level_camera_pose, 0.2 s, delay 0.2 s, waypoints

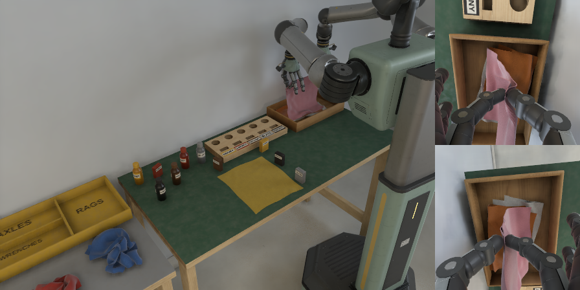R 494 876 1914, -2 100 2, 57 3 -82, 0, tips 0 -14 144, 23 78 145, 0 3 145, -23 78 145. L 313 883 1791, -1 100 2, -57 -2 82, 0, tips 0 9 146, 23 -77 145, 0 -8 148, -23 -78 145. Base. Camera 1083, -3 57 82, 100 6 0
R623719728498600502557503418000t500500500i500500500m500500500r500500500 L578721698499600502443498582000t500500500i500500500m500500500r500500500 B500500500

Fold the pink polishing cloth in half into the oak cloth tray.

R628704719495600506554508416000t500505498m500490495r500501500 L582706688499600501443499582000t500489495i500499500m500518491r500499500 B500499499
